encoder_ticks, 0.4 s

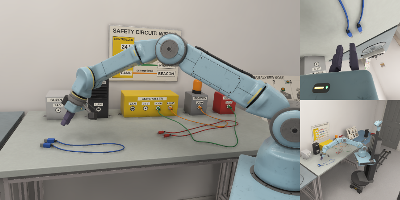R joints -2 59 8 60 1 44 -30, 799 122 907, 37 29 -88, -29 94 18, 18. Torso joints 509. Base. Camera 162 744 1230, 41 -88 -25, -90 -43 6
2027,2720,2144,2728,2059,2552,1710,18,509,0,0,2048

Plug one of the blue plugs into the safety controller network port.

1981,2850,2172,2483,2005,2714,1612,18,509,0,0,2048
